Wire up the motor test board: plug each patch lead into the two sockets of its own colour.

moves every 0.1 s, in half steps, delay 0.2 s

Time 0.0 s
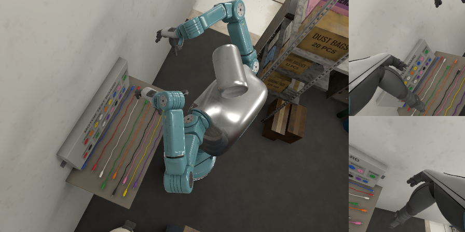C565 R520723439500600500424500565096t515488623i521606624m504606625e594688470 L503723360501600501576500435096t515512623i521394624m504394625e531709280

hold
R500494500 L500494500
R502482499e493494504 L502482499e495486498
R503466496e491484505 L504466498e492470497
R501452497e494472501 L502454499e495456498
R502448499e496468497 L502448499e500450500
R501450502e496468497 L500450500e502452499
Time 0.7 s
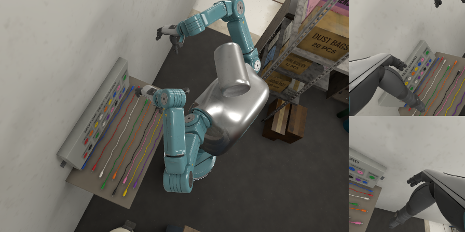C565 R521715438500600500424500565096t515488623i521606624m504606625e592685470 L503715359501600501576500435096t515512623i521394624m504394625e530703280

R498458501e499468498 L498458501e501456497
R498462501e499468498 L498462501e498458496
R500462500e499466498 L498462501e498458496
R498462501e497468499 L498460501e499458498
R498468501e498470501 L498466501e496462497
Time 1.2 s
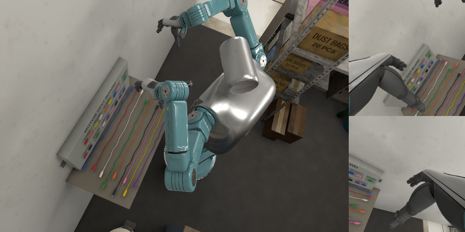C565 R521705438500600500424500565096t515488623i521606624m504606625e592676469 L503704359501600500576500435096t515512623i521394624m504394625e530690279

R498484501e496480505 L498482501e494476497
R498496501e497494504 Le495492498
hold
hold
hold
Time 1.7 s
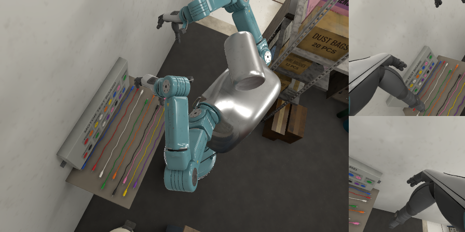C565 R520701439500600500424500565096t515488623i521606624m504606625e591672470 L503700360501600500576500435096t515512623i521394624m504394625e529685279

hold
B499504503
B496513512
B491526524
B487538534
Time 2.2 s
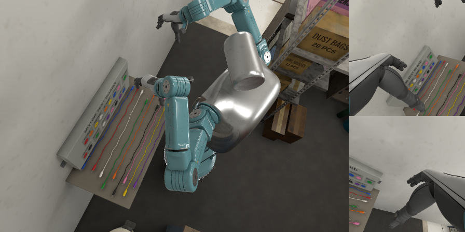C565 R519700436500600500423500564096t515488623i521606624m504606625e589672467 L503700357501600500577500436096t515512623i521394624m504394625e530685276

B483548542
L499500494 B481554548
B480556551
B480556550
B481552547
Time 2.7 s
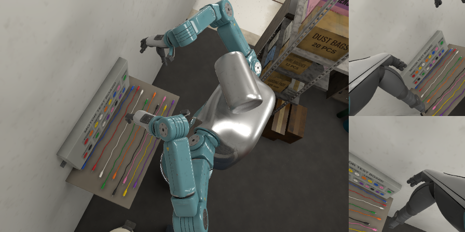C565 R499700389500600500413500549096t515488623i521606624m504606625e566672437 L498700308501600501587500451096t515512623i521394624m504394625e539685239

B483546542
B487537534
B491525523
B496512511
hold
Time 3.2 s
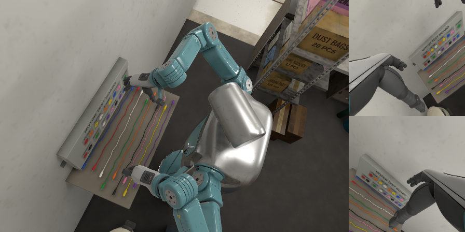C565 R492700353500600501407500538096t515488623i521606624m504606625e550672408 L501700273501600501593500463096t515512623i521394624m504394625e552685207

hold
hold
hold
hold
hold
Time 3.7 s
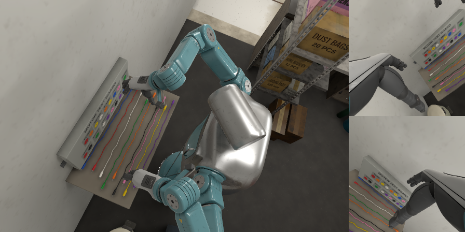C565 R492700355500600500407500538096t515488623i521606624m504606625e549672407 L501700275501600501593500463096t515512623i521394624m504394625e552685207

hold
hold
Li499500500m500508500
Li497500500m500530494
Li495500500m501553474
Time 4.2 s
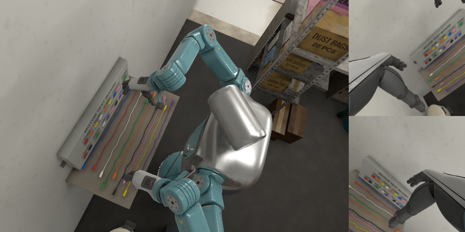C565 R492700355500600500407500537096t515488623i521606624m504606625e549672407 L501700274501600501593500463096t515512623i521394624m504396625e552685207

Li495500500m502551453
Lm501530457
Lm501510476
Lm501501492
Lm500500497
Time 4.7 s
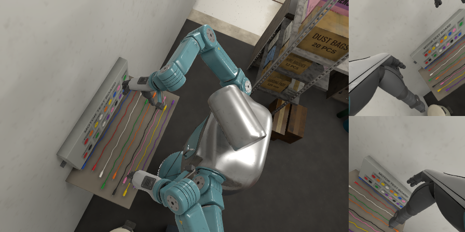C565 R492700355500600500407500537096t515488623i521606624m504606625e549672407 L501700274501600501593500463072t515512623i515395624m506456576e552685207

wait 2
Ri499500500m500493500
Ri497500500m500467494
Ri495500500m501445473
Ri495500500m502449457
Rm502472461
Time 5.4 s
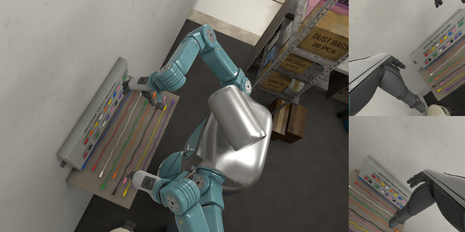C565 R492700355500600500407500537092t515488623i519606624m504584623e549672407 L501700274501600501593500463072t515512623i515395624m506456574e552685207

Rm501491478
Rm501497491
Rm500499494
Rm500500496
hold
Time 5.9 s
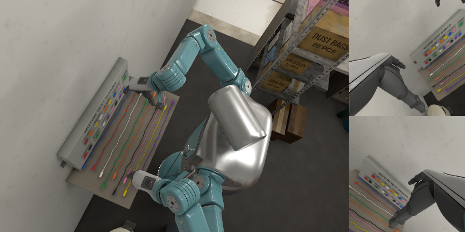C565 R492700355500600500407500537071t515488623i515605624m506543577e549672407 L501700274501600501593500463072t515512623i515395624m506456574e552685207

hold
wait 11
R500502496497500499500
R499508489493500499500
R498514483486500498500e500502504
R499518476478500498500e502502508
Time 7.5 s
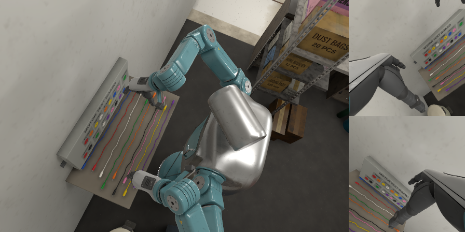C565 R492701353500600498407501538072t515488623i515605624m506543575e549673407 L501700274501600501593500463072t515512623i515395624m506456574e552685207

R501520468473502496500e500504509
R502524461468504494500e498508513
R504526453460506492500e498510514
R508528446453508488500e498512517
R511526443447510485500e499514519
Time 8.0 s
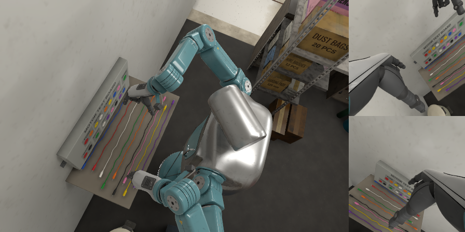C565 R492707343504596471409515538072t515488623i515605624m506543575e549674410 L501700274501600501593500463072t515512623i515395624m506456574e552685207

R513520439441514479500e498516522
R516514435436518473500e498516522
R518508434431524468500e499516523
R518500439428530461500e500520525
R514490445423534452500e500522527
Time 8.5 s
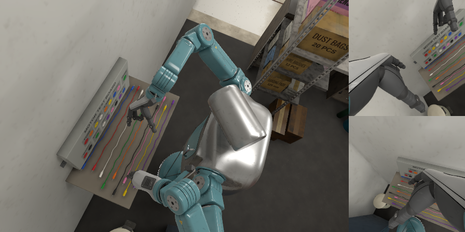C565 R497710323513559420424558530072t515488623i515605624m506543575e548678415 L501700274501600501593500463072t515512623i515395624m506456574e552685207

R507482453420538447500e501522529
R496474466418542439500e501522529
R485472481417546433500e500528530
R472472499416550426500e501528529
R459476517415554420500
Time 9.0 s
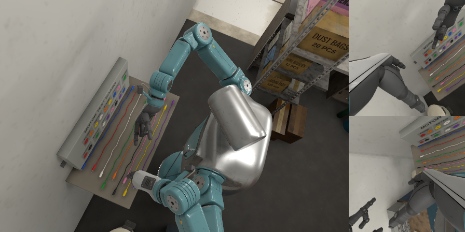C565 R495702312488487402474596490072t515488623i515605624m506543575e548684421 L501700274501600501593500463072t515512623i515395624m506456574e552685207

R444486536415556416500
R437502556415558416500
R432522574414560414500
R433542592415564416500
R438562605416566417500e509522525
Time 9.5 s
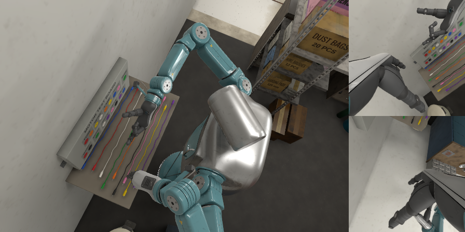C565 R479700325426460445516568428072t515488623i515605624m506543575e549691429 L501700274501600501593500463072t515512623i515395624m506456574e552685207

R448582617418570421500e509520522
R464598625421572426500e509524522
R484612628426576432500e509524522
R503618631432578439500e510522519
R525622629440580446500e510524519
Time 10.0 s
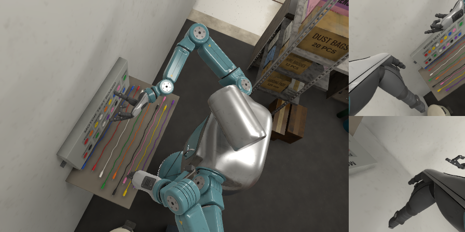C565 R467725359403512519480497402072t515488623i515605624m506543575e551698435 L501700274501600501593500463072t515512623i515395624m506456574e552685207

R546620623448582453500e509522518
R563614616456582460500e508520516
R575602610464580465500e510518515
R586590600474576471500e509520513
R592576590481572476500e506518512
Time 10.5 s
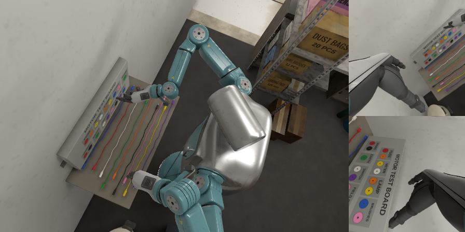C565 R484760396456567559412482456072t515488623i515605624m506543575e554705441 L501700274501600501593500463072t515512623i515395624m506456574e553685207

R594562580487566480500e507516510 Le498492496
R590548568493560483500e506514511
R585540559500552487500e504516507
R576526550503546489500e503508505
R566518540504538491500
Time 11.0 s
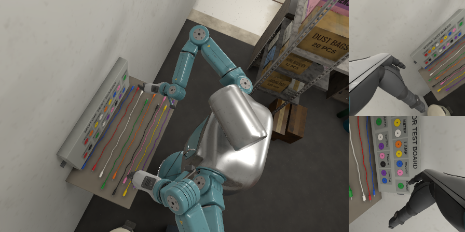C565 R508774414499576565400494506072t515488623i515605624m506543575e557709444 L501700274500600501593500463072t515512623i515395624m506456574e552685207

R557510531505532493500
R546506523506524495500
R533504516506518495500e498500501
R520502512
R507500505502504499500
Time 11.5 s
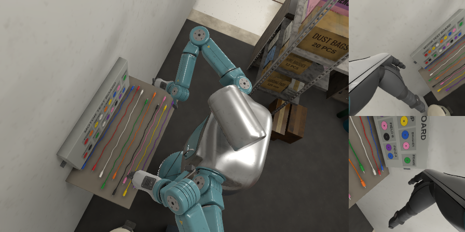C565 R524777422522572565406499533072t515488623i515605624m506543575e559712445 L501700274501600501593500463072t515512623i515395624m506456574e553685207

hold
hold
hold
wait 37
R496506502t500502501i500494502 L486528507495500503500t500498501i500506502
R489514506t500507502i500487502 L468556517490500503500t500493502i500513502
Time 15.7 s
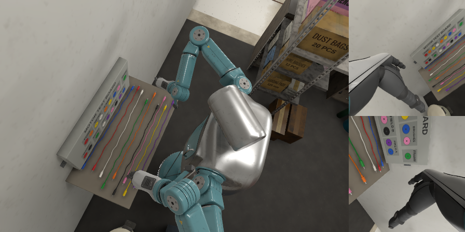C565 R524777423523572566406499533072t515488623i515605624m506543575e559712445 L501700274501600501593500463072t515512623i515395624m506456574e553685207

R480524508t500512501i500484501 L455578526487500505500t500488501i500516501
R473532509t500512501i500488500 L448588530485500506500t500488501i500512500
R472538510t500510500i500491500 L443592530484500508500t500490500i500509500
R469540514t500505499i500489500 L442594531484498508500i500511500
R467542515500500500500t500505499i500489500 L442594532484498508500i500511500
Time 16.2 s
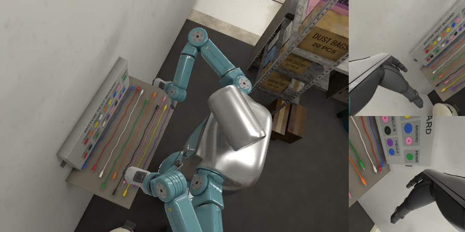C565 R519784425523572566406499534048t515502626i515587626m506543575e557715444 L489720280496599488593499464049t515499626i515413626m506456574e546680211

R466542513t500509499i500489499 L444594531486500507500t500498498i500511500
R466542513t500510500i500488500e484516486 L446596531486500507500t500493499i500512500
R466542513t500510500i500489500 L449598531485500506500t500490500i500511500e401482574
R466542513t500510500i500496500 L451600532486500507500t500489500i500507500e383518566
R466542513t500510500i500496500 L452602530484500508500t500489500i500504500e377550558
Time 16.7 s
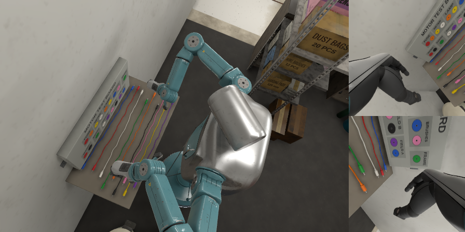C565 R511794428523572566406499534030t515512624i515571625m506543575e553720442 L476742287491596474594499465034t515492624i515429626m506456574e526668229

R468544512t500511500 L454602529484500508500t500489500e383568557
R468544512t500503499i500494499 L454602529486500507500t500489500e395580557
R470544511500500500500t501517496i502481494m500500497 L456602528486500507500t500496499i500506498e410578565
R472544512t500503500i499500500m500501500 L457604525484500508500t501485496i502517494m500500498e423580572
R472546510t501509498i501494498m500500499e496542488 L458606524484500508500t500497500i500499500m500500501e433584575
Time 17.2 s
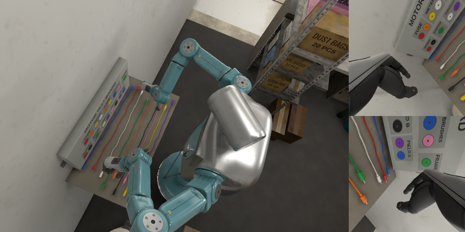C565 R502806432523572566406499534013t515525624i515563625m506543574e550727438 L464769294486591460594499465015t515475625i516435626m506456574e498685245

R476544510t499496502i498510503m500500501e503548492 L464600521486500507500t501492499i501504499m500500499e449578574
R486528507m500500501e505534497 L478564514492500506500t499505502i498490503m500500501
Re502512499 Lt500503501
Ri500503500
R501498497 Lt500501500i500497500
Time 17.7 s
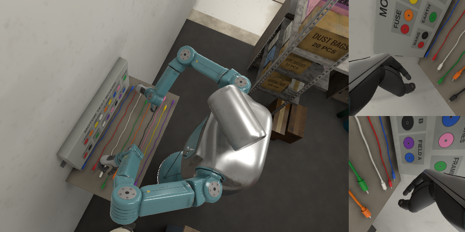C565 R496816434524572566406500534009t515529624i515563625m506544574e549736436 L456791298482585450594500465007t516469624i516439625m506456574e487700260

Li500499500
L498500501
R500498500e499502503 Le502502499
Re499504507 L500498500e503504496
Re500506509 Le503506494
